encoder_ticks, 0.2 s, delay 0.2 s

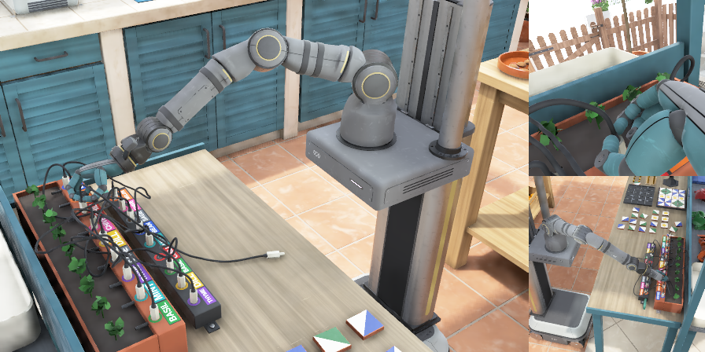R joints 32 68 31 63 -38 -6 71, 752 -92 109, 60 58 -56, 70 -72 0, 0, tips 16 30 89, 16 47 90, 5 36 62. Torso joints 574. Base. Camera 954 982 841, -44 -72 -54, -85 52 0
2406,2823,2400,2763,1616,1975,2858,0,16,30,89,16,47,90,5,36,62,574,0,0,2048

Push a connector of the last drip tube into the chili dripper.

2397,2853,2393,2743,1616,1967,2853,0,17,46,79,19,31,80,5,36,57,574,0,0,2048
